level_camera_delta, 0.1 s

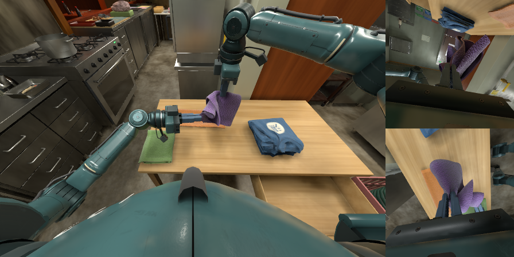R 113 271 419, 1 99 12, -7 12 -99, 7. L 20 340 353, 98 9 15, -16 9 98, 3. Base. Head 0 49. Camera 1349, 0 75 66, 100 0 0

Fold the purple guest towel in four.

R500503501501500500497 L500500500492497500497 B500500500 E500500
